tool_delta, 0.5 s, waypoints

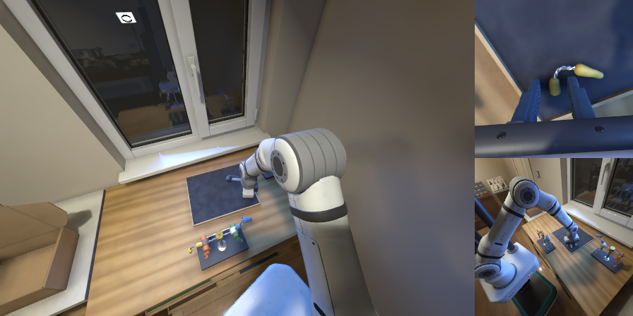R 49 719 398, 0 100 0, 2 0 100, 32. Base. Head 52 47. Camera 1547, 0 73 68, 100 0 0

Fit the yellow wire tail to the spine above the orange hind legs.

R500500507 B500500500 E500500
